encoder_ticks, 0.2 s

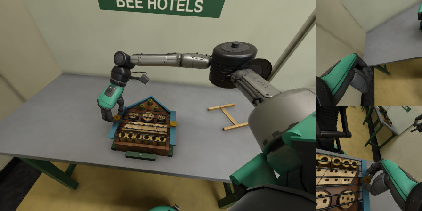R joints 95 33 -100 79 129 -71 -82, 485 -65 112, 1 -1 -100, -47 88 -1, 18, tips 14 26 124, 24 60 125, 6 59 126, -9 40 59, -21 39 53. L joints 90 98 -67 129 87 -70 24, 409 337 272, 0 0 -100, -99 17 0, 0, tips 22 -44 80, 17 -48 125, 6 -43 74, -10 -41 66, -22 -39 60. Torso joints 272. Base. Head -28 39. Camera 117 -40 510, 62 -37 -69, -47 -88 5
3132,2426,906,2942,3512,1235,1110,18,14,26,124,24,60,125,6,59,126,-9,40,59,-21,39,53,3077,3161,1287,3513,3043,1256,2319,0,22,-44,80,17,-48,125,6,-43,74,-10,-41,66,-22,-39,60,272,0,0,2048,1726,2494

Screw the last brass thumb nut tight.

3190,2535,836,3116,3435,1482,1456,3,17,45,118,22,50,122,5,47,120,-10,41,57,-21,39,53,3078,3159,1289,3513,3043,1252,2320,0,22,-45,80,17,-48,125,6,-44,75,-10,-41,67,-22,-39,60,271,0,0,2048,1727,2493
